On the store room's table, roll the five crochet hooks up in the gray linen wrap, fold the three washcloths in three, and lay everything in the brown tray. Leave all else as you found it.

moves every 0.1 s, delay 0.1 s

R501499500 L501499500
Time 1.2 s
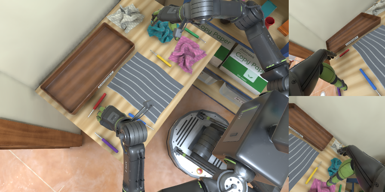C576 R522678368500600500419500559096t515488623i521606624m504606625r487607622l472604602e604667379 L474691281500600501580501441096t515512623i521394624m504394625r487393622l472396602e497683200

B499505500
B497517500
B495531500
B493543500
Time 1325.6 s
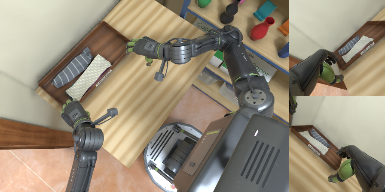C576 R495685340478597512415475546080t515499625i521594626m504594625r487595622l473594607e587677359 L441687285486598515565521426051t514486625i521421626m504420625r487420622l472418609e448665187

R507496497t500499500r500501500 L510494482502499501500t500507500i500493500m500493500r500493500l500493500
R507496497501501501500t500498500i500502500m500502500r500502500l499504498 L510494483502499502500m500495500l500495500
R507497497501501502500 L509494484t500507500i500494500m500494500r500494500l501497500
R507497497l500502499 L509494484501498501500t500506500i500494500m500495500r500494500l500496498
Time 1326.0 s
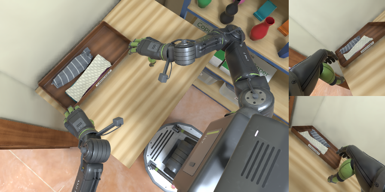C576 R498683339476596513415473546084t515497625i521597626m504596625r487597622l472596606e589677359 L445684278483597518566525429064t515493625i521413626m504413625r487413622l472410609e449665180

R506497498500500501500 L509495485501498501500t500506500i500494500m500494500r500494500l500495498
R506497498t500499500i500501500m500501500r500501500l499504498 L508495485502499502500t500506500i500494500m500494500r500494500l499493497
R506497497501500501500 L508495486
R506497497t500499500i500501500m500502500r500502500l500503499 L508495487501499501500t500504500i500496500m500495500r500496500l499494497
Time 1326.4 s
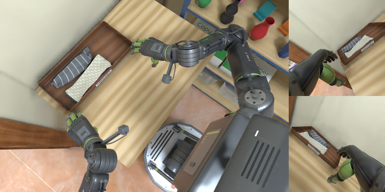C576 R501682339474596514416471546087t515496624i521598626m504597625r487598622l473596606e592676359 L448682271480596520566528431081t515501625i521405626m504406626r487405622l473407608e450664173

R505497498 L507496489501499501500m500497500
R504497498500500501500t500499500i500501500 L506496490501499501500t500503500i500497500m500497500r500497500l499494497
R504498498 L505497491m500498500
R504498499 L505497492501499501500
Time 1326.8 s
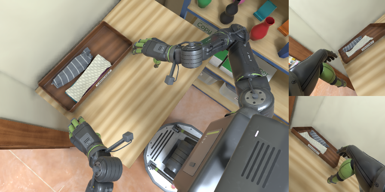C576 R502682338473595515416469546089t515495624i521599625m504599625r487600622l472599605e593676359 L451681267479595521567530432089t515505625i521401626m504402626r487401622l473405607e451663169

hold
L502498498500500500500l500496498
hold
hold
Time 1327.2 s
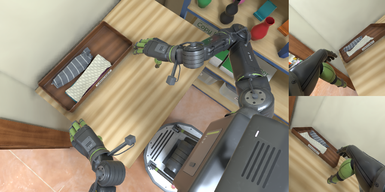C576 R503681338473595515416469546090t514494624i521599625m504599625r487600622l472599605e594676359 L452680265478595522567531433090t515506625i521401626m504401626r487401622l473403606e452663168

hold
R501499499
hold
hold
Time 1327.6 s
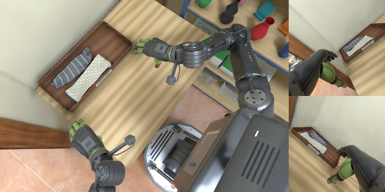C576 R503681338473595515416469546090t514494624i521600625m504599625r487600622l472599605e594676359 L452680265478595522567531433090t515506625i521401626m504401626r487401622l473402606e452663168

hold
hold
hold
hold
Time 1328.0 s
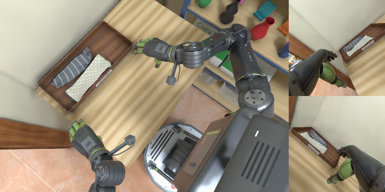C576 R503681338473595515416469546090t514494624i521600625m504599625r487600622l472599605e594676359 L452680265478595522567531433090t515506625i521401626m504401626r487401622l473402606e452663168

done
